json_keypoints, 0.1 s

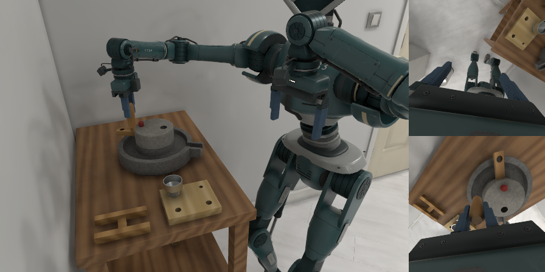R 504 -368 225, 0 1 -100, -72 -70 -1, 28. L 316 156 332, 0 0 -100, 0 -100 0, 110. Base. Camera 847 567 666, -49 -72 -49, -82 58 -3
{"right": {"points": [504.0, -369.5, 345.4, 521.4, -351.4, 225.6, 486.9, -384.9, 225.2]}, "left": {"points": [316.4, 155.9, 452.2, 316.4, 90.6, 332.3, 316.3, 220.6, 332.1]}, "base": [0.0, 0.0, 0.000]}

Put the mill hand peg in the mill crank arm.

{"right": {"points": [502.0, -422.9, 352.4, 509.8, -414.8, 232.5, 494.6, -429.6, 232.4]}, "left": {"points": [316.4, 155.9, 452.2, 316.4, 90.7, 332.3, 316.3, 220.7, 332.1]}, "base": [0.0, 0.1, 0.000]}
